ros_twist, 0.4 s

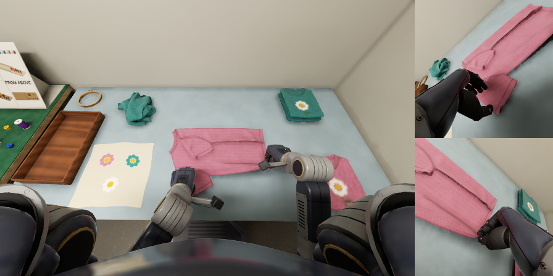R 338 -243 53, -5 0 -100, 100 1 -5, 0, tips 13 39 125, 21 49 125, 3 48 126, -12 47 121, -28 49 110. L 253 61 55, 2 0 -100, -100 0 -2, 38, tips 15 -20 125, 21 -73 126, 4 -73 125, -13 -74 122, -28 -75 109. Base. Head 0 58. Camera 100 -1 630, 53 0 -85, 0 -100 0

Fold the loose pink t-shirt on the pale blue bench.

right_twist: {linear: {x: 0.000, y: 0.000, z: 0.000}, angular: {x: 0.00, y: 0.00, z: 0.00}}
right_gripper: {position: 0.000}
right_thumb: {thumb_x: 0.000, thumb_y: 0.000, thumb_z: 0.000}
right_index: {index_x: 0.000, index_y: 0.000, index_z: 0.000}
right_middle: {middle_x: 0.000, middle_y: 0.000, middle_z: 0.000}
right_ring: {ring_x: 0.000, ring_y: 0.000, ring_z: 0.000}
right_little: {little_x: 0.000, little_y: 0.000, little_z: 0.000}
left_twist: {linear: {x: -0.013, y: -0.001, z: -0.070}, angular: {x: 0.00, y: -0.02, z: 0.00}}
left_gripper: {position: 0.038}
left_thumb: {thumb_x: 0.000, thumb_y: 0.000, thumb_z: 0.000}
left_index: {index_x: 0.000, index_y: 0.000, index_z: 0.000}
left_middle: {middle_x: 0.000, middle_y: 0.000, middle_z: 0.000}
left_ring: {ring_x: 0.000, ring_y: 0.000, ring_z: 0.000}
left_little: {little_x: 0.000, little_y: 0.000, little_z: 0.000}
cmd_vel: {linear: {x: 0.000, y: 0.000}, angular: {z: 0.000}}
head: {pan: 0.00, tilt: 0.00}
